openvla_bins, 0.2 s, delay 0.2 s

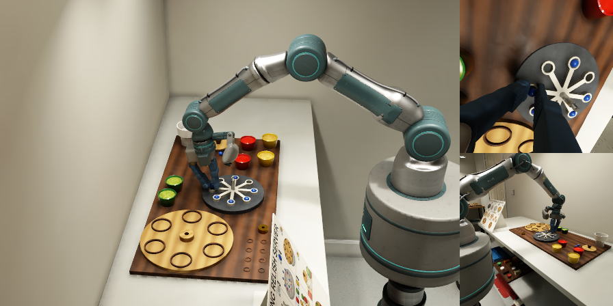R -49 101 1935, 21 85 49, 97 -10 -23, 13. Base. Camera 2026, 0 -85 -53

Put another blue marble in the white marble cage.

130 128 127 128 128 128 67 128 128 128
